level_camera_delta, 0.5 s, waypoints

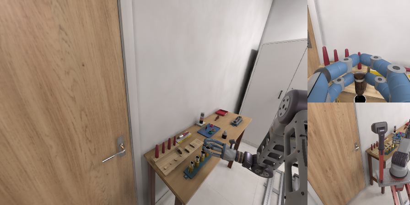R 331 471 521, -79 3 62, 62 0 79, 0, tips 18 -5 146, 18 8 146, -18 16 146, -18 -15 146. Base. Camera 617, 0 34 94, 100 0 0

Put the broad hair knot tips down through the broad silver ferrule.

R502516500500501499500t500503498i500495498m500495498r500505498 B501499500
